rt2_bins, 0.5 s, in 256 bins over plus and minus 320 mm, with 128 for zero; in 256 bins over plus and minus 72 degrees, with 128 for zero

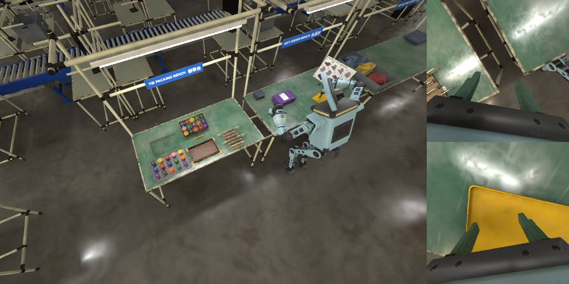R 477 -438 864, -1 0 -100, 59 -80 0, 80. L 349 499 1069, 22 0 -98, -68 -71 -16, 70. Base. Camera -491 1517 2548, 48 -19 -85, -43 -90 -4

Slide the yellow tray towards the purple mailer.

0 132 134 111 128 128 128 70 128 128 128 128 128 128 94 128 128 128
